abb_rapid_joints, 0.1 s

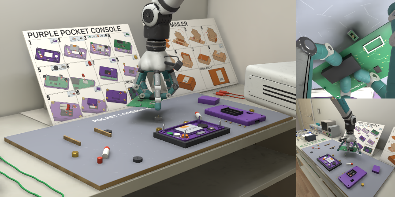R joints -20 42 95 0 43 -29, 598 196 70, 0 0 -100, 66 75 0, 28, tips 0 -23 132, 95 -31 142, 12 18 132, -13 18 132, -96 -31 142. Torso joints 709. Base. Camera -617 859 424, 86 -45 -25, -46 -89 2
MoveAbsJ [-19.9,42.1,94.9,0.0,42.7,-28.6], vmax, fine, tool0;
g_MoveTo 28.1;
Set_thumb [0.0,-22.6,131.7];
Set_index [94.6,-31.3,142.3];
Set_middle [11.9,18.2,132.1];
Set_ring [-12.9,17.7,132.3];
Set_little [-96.1,-31.1,141.9];
Set_torso [709.1];
Set_base [0.0,0.0,0.0];

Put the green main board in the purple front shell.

MoveAbsJ [-21.3,38.1,101.5,0.0,40.2,-52.9], vmax, fine, tool0;
g_MoveTo 13.5;
Set_thumb [0.0,-19.0,129.7];
Set_index [90.1,-29.4,145.1];
Set_middle [11.2,14.4,129.8];
Set_ring [-10.8,13.7,129.9];
Set_little [-92.5,-30.4,143.9];
Set_base [-0.1,0.1,0.0];
